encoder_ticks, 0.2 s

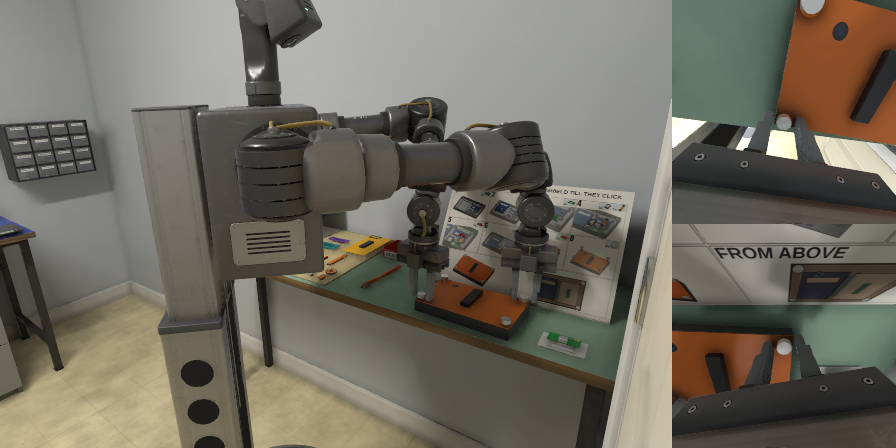R joints 91 -8 -113 53 -72 15 -85, 602 -15 846, 0 0 -100, 85 -53 0, 30. L joints 96 2 -114 118 -66 -5 64, 378 45 846, 0 0 -100, 66 -76 0, 30. Torso joints 714. Base. Camera 83 -805 1299, 11 95 -30, 99 -13 -4
3082,1960,762,2650,1232,2213,1075,30,3142,2073,753,3388,1297,1991,2777,30,714,0,0,2048

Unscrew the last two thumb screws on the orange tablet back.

3080,1960,772,2650,1224,2201,1426,30,3158,2069,736,3395,1319,1990,2437,30,713,0,0,2048
